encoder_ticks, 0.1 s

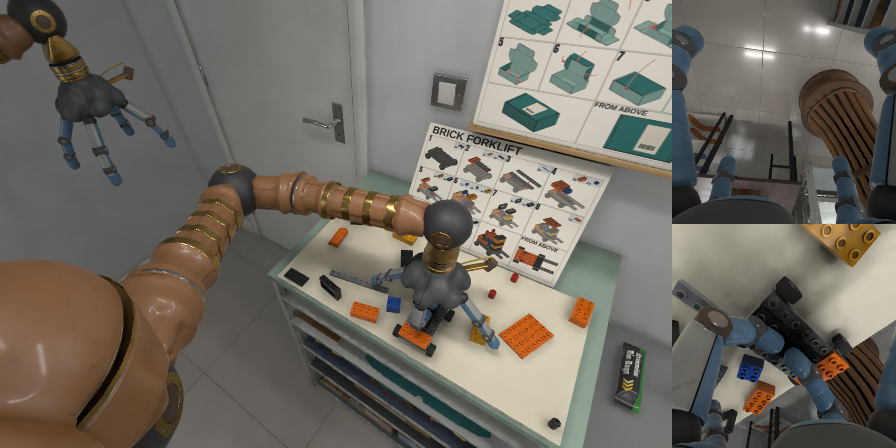R joints 11 77 94 121 103 93 -79, 258 -700 51, 0 0 -100, -60 80 0, 8, tips 0 -14 161, 140 0 162, 0 13 161, -140 0 163. L joints 3 104 -85 64 -80 101 -28, 745 -120 335, 0 0 -100, 0 -100 0, 195, tips 0 110 179, 110 0 179, 0 -110 179, -110 0 179. Torso joints 307. Base. Camera -73 -448 748, 69 -14 -71, -29 -95 -9
2173,2926,3119,3426,3225,3108,1149,8,0,-14,161,140,0,162,0,13,161,-140,0,163,2081,3232,1083,2771,1141,3193,1732,195,0,110,179,110,0,179,0,-110,179,-110,0,179,307,0,0,2048

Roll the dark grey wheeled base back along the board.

2173,2925,3120,3424,3226,3107,1151,12,0,-15,163,146,0,157,0,15,163,-146,0,157,2081,3232,1082,2770,1141,3193,1732,195,0,110,179,110,0,179,0,-110,179,-110,0,179,307,0,0,2048
